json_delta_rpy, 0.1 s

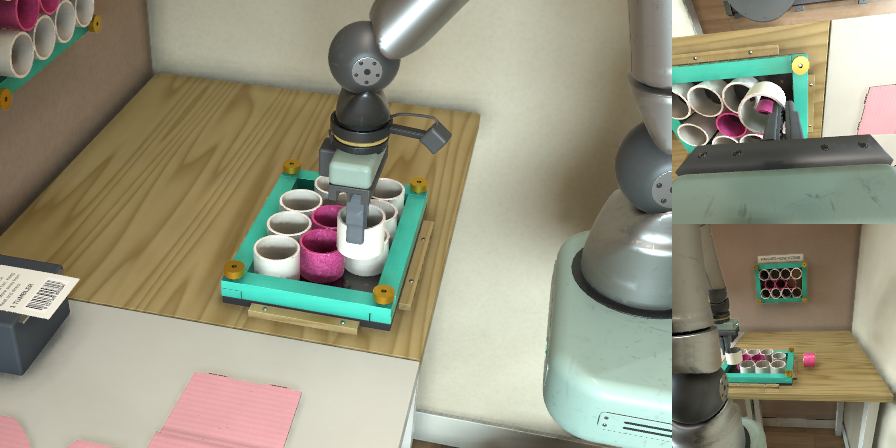R 384 89 112, 0 0 -100, 0 100 0, 4. Camera 203 1015 747, 18 -81 -55, -97 -23 3

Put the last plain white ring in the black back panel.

{"arm": {"position": {"x": -0.7, "y": 3.3, "z": -2.6}, "grip": 0.00}}
